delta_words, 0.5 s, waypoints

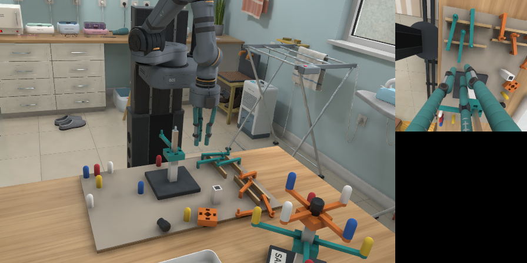R 58 517 1026, 2 100 -2, 96 -3 -26, 26. Base. Camera 1467, 4 43 90, 100 -9 0

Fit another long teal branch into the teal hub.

R right 19 down 49 away 12 tipaway 1 ccw 8 tipright 1 B500500500
